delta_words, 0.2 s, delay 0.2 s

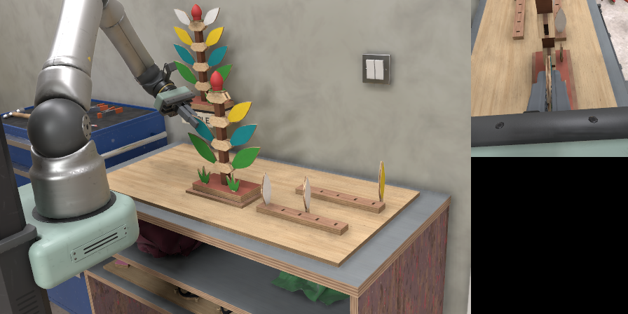R -141 389 1410, 63 56 -54, -65 -1 -76, 4. Base. Camera 593, -3 33 94, 100 8 0

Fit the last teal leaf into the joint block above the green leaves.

R right 4 down 4 near 4 open 38 B500500500
